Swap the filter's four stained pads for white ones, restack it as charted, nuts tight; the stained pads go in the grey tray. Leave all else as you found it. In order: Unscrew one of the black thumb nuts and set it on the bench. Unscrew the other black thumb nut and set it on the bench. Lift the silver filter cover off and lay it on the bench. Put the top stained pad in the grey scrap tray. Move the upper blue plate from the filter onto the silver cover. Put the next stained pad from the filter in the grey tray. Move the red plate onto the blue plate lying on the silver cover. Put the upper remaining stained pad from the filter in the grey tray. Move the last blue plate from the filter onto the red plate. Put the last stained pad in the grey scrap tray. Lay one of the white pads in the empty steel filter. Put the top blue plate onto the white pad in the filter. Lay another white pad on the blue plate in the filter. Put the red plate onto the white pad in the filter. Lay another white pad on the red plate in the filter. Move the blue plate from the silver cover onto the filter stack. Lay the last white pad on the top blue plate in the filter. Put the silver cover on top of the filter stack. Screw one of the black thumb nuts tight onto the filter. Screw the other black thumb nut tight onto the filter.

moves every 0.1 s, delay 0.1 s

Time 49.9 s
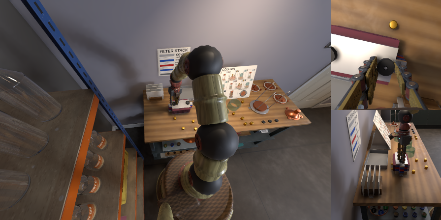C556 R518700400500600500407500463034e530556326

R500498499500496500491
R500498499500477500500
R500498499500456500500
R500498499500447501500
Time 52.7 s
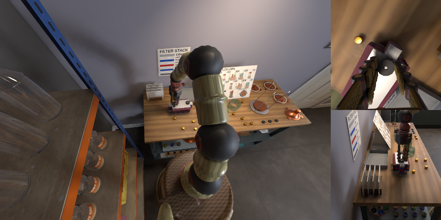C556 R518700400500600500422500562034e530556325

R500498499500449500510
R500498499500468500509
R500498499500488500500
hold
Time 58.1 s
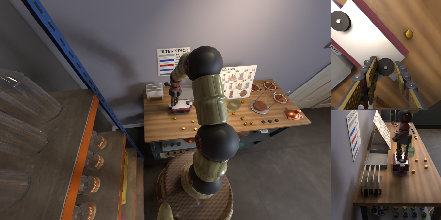C556 R518700400500600500461500408033e530557325

R500498499500449500500
R500498499500448500500
R500498499500448501500
R500497499500449501500
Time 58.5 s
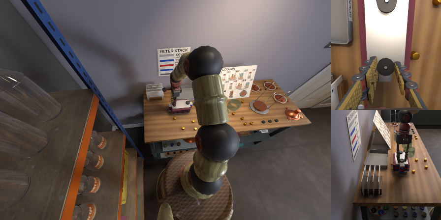C556 R518700400500600500537500407033e530557325

R500497499500449500500
R500497498500449500500
R500497498500449500500
R500497498500448500500
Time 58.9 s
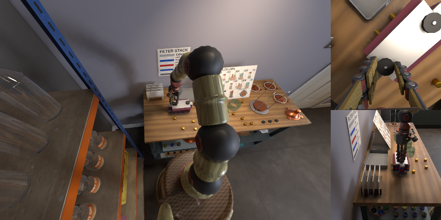C556 R519700400500600501591500458033e530556325

R500497498500448500500
R500497498499449500500
R500497498499449500500
R500497498500449500500
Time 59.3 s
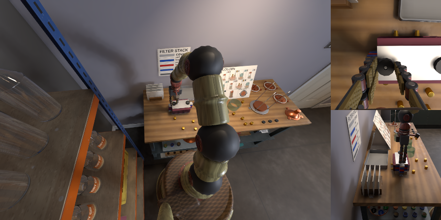C556 R519700400500600500594500534033e530556325

R500497498500449501500
R500498498499452500500
R500499499500470500500
R500499499500489500500
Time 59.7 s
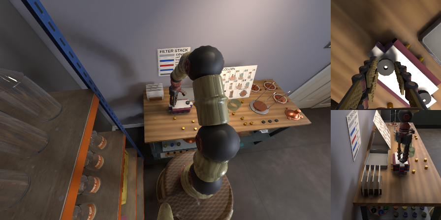C556 R518699400500600500549500587033e530556325

hold
hold
R499488497500502500500
R497479495500503500500
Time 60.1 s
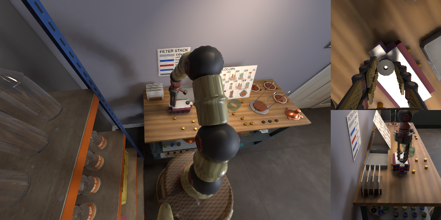C556 R518699400500600500545500589033e530555324

R491479489500508500500
R485486483500514500500
R481494480500517500500
R480498481500518500500
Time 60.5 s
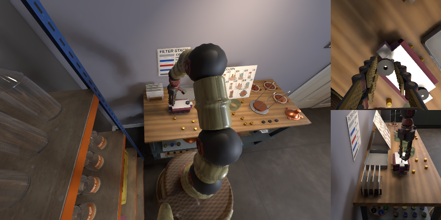C556 R514692395500600501558499581033e528551318

R480499480499519500500
R481498480499518501500
R481499479500518501500
R481499480500518500500
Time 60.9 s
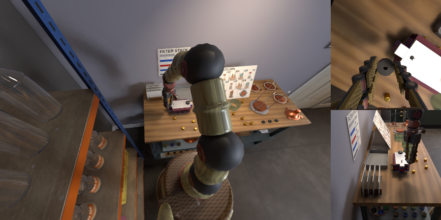C556 R505692387500600500578500562033e525549313

R481499479500518500500
R481498480500519501500
R481498480500519501500
R481499480500518500500
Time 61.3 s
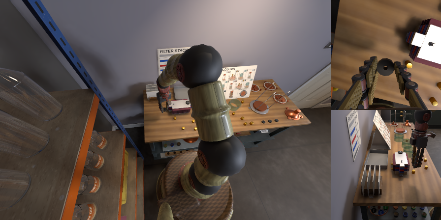C556 R496692378500600501593500537033e522547308

R481499480499518500500
R481499479499518501500
R482499479500518501500
R482499479500518500500
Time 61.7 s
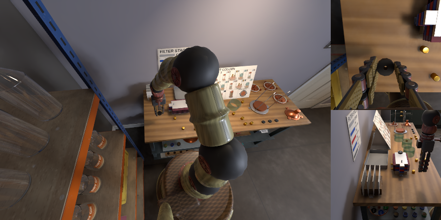C556 R487693370500600500599500511033e518546304

R481503480500519500500
R482511482500518501500
R488528487500512501500
R494542492500507501500
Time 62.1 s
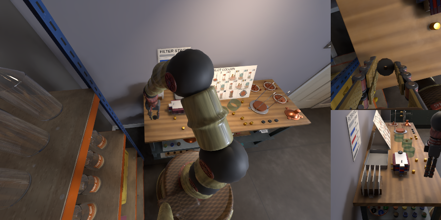C556 R479697362500600501599500484033e513548304

R498547497
R500542499500501501500
R502533499
R502523499
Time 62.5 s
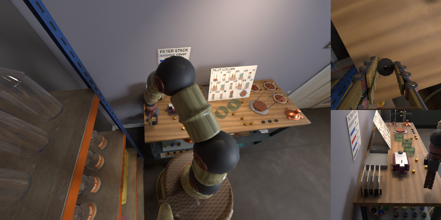C556 R478716360500600500598500480033e507558313

R502516499
R501513499501500500517
R501507500
hold
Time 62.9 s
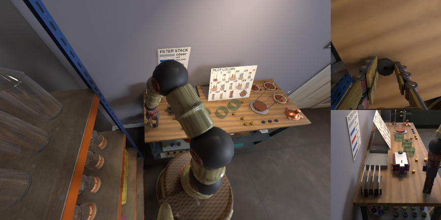C556 R478724360500600500598500480033e505562317

hold
R501499499
hold
hold
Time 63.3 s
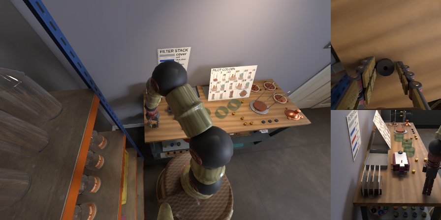C556 R478724360500600501598500480050e505563317

hold
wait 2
R501488500
R501476500
R501464499
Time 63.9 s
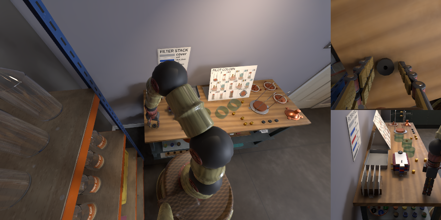C556 R478721360500600501598500480050e507559314

R502456498
R503450501
R507450503499503500500
R517460510499509500500
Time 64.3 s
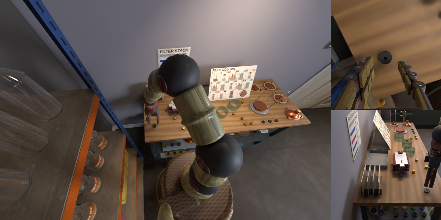C556 R478702361500600501598500479050e514548304

R529473517499514500500
R535487521499517500500
R536495522500518499500
R537498521500518499500
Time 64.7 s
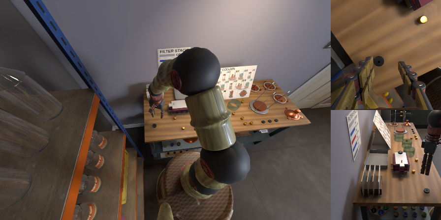C556 R490693369499600500591501459050e521545305

R537498521500518500500
R537499521500518500500
R537499521500518499500
R536499521501518499500
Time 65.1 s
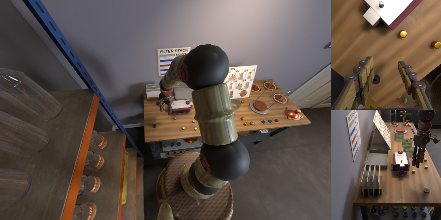C556 R505693378499600499577500436050e527547309

R536499522501518499500
R537499521500518499500
R537498522500518499500
R536498521501518499500
